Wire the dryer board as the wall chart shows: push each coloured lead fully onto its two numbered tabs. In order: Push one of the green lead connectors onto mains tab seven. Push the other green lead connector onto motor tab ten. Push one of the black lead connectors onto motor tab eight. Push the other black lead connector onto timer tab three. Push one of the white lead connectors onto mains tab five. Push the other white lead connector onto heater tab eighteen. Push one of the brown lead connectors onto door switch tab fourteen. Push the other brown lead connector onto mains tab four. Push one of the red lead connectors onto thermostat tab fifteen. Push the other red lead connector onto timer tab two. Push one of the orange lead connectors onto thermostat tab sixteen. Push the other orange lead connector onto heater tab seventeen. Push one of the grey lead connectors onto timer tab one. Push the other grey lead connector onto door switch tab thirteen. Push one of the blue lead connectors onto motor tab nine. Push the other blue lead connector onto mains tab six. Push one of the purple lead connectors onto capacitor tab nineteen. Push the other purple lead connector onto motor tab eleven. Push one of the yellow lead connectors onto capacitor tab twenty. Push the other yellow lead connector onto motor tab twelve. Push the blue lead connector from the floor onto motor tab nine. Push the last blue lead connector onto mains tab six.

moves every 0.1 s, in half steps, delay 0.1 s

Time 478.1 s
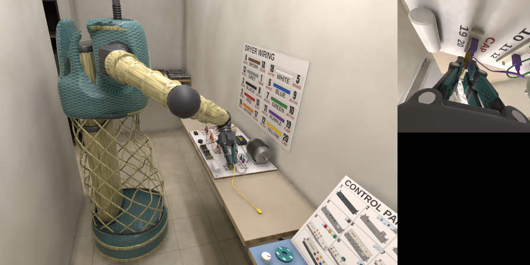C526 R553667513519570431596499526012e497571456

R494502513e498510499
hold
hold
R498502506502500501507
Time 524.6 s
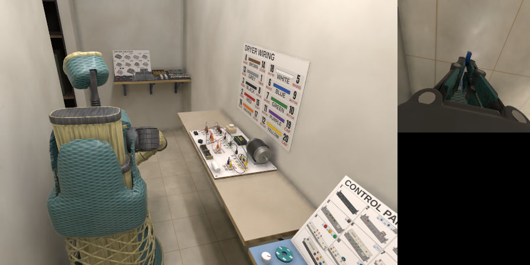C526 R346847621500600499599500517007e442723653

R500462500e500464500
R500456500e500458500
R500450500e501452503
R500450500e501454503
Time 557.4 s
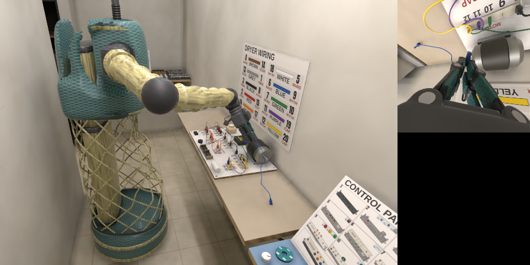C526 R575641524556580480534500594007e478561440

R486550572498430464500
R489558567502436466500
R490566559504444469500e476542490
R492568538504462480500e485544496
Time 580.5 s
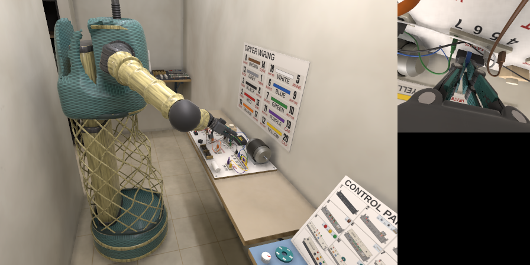C526 R561665579579558521475500597007e497585458

hold
R496498498
R493496497500498500500
R489496495
R490496493
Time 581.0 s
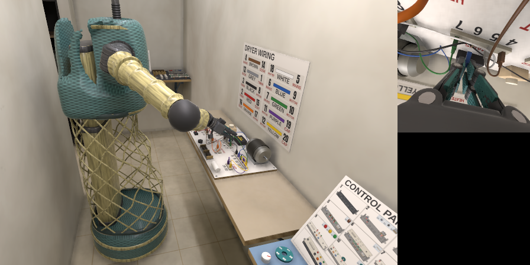C526 R560665579579558521474500597007e496585457

R492496494
R491498496
R491502496
R491504496
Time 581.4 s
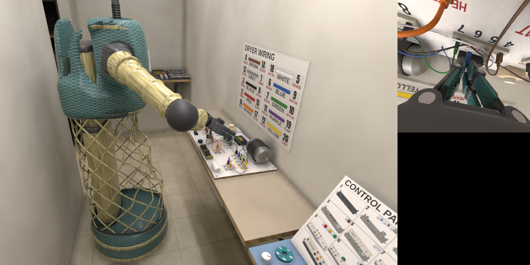C526 R558664577579558521474500596007e495584456

R491504496
R494506498
R498510499
R499510502
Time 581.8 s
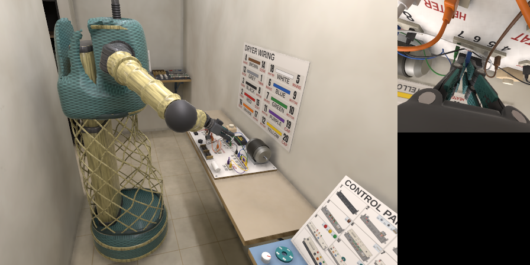C526 R557666576579558521474500596007e494585455

R499510502
R502506501
R506504502
R509502504
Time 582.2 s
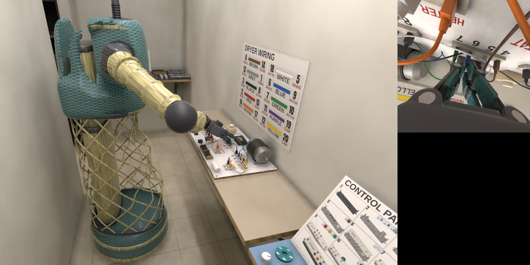C526 R557668576579558521474500596007e494586456

R511500505
R512498503
R510498502e499506502
R509500504
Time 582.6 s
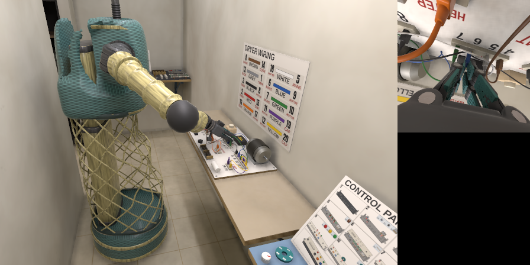C526 R559668577579558521474500596007e495585457

R509500504
R511500505
R512500503
R510500502
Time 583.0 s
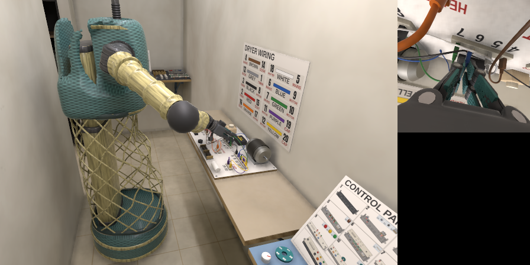C526 R561668578579558521474500596007e496586457

R507498503498500504500
R505494504499500508500
R502488505499500508500
R499488506498500510500
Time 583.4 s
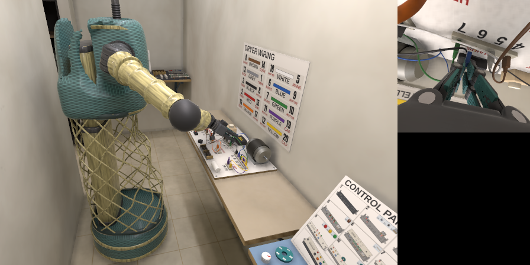C526 R563668578577560521474500596007e497584458

R498490506497500512500
R496492505496500514500
R494496504496500514500
R494500504495500511500
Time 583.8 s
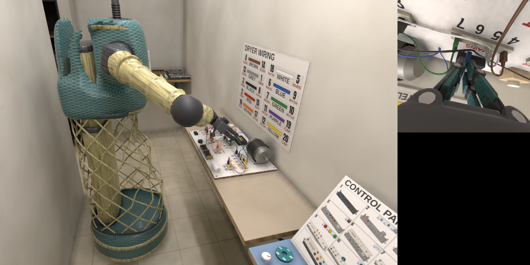C526 R563666579572567520474500597007e499580459

R497500503497500507500
hold
hold
hold
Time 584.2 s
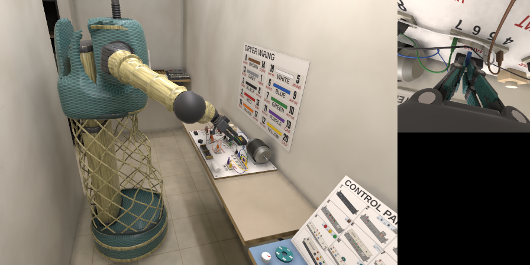C526 R562666579568571519474500596007e501578460

hold
R500498500
R499494497
R499490497
R499490497
R497492497e491504492
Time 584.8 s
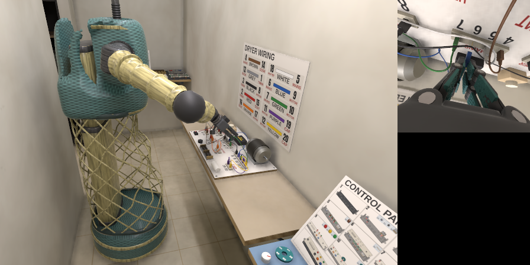C526 R562664579568571519474500596007e501577460

R493494495e489506491
R491494496e492500492
R491494496e494496493
R489496495
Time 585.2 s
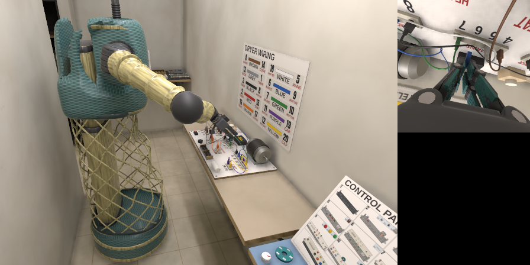C526 R561663578568571519474500596007e499577458

R489500495
R491504496
R491504496
R490504498
